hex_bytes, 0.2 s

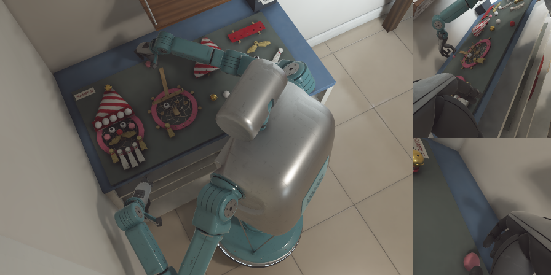R -285 1524 1005, 0 100 0, -84 0 55, 21, tips 17 22 106, 17 72 108, 6 43 74. L -239 1446 379, 0 100 0, -5 0 -100, 96, tips 15 12 123, 21 -106 124, 4 -106 125. Base. Camera 1553, -2 92 39, 100 2 0

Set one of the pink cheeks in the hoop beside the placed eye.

7F47EE8B2800800800C70800800800800800800800800800800800800800800800000800800800800800800800800800800800800
